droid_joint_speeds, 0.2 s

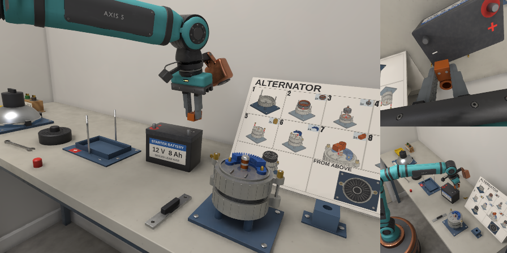R joints 13 3 92 5 74 -21, 719 -130 155, 21 3 -98, -14 99 0, 23. Base. Camera 214 -583 318, 71 65 -29, 69 -72 5

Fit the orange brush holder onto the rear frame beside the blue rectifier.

[0.37, -0.08, 0.02, 0.08, 0.11, -0.44, 1.00, 0.000, 0.000, 0.00]
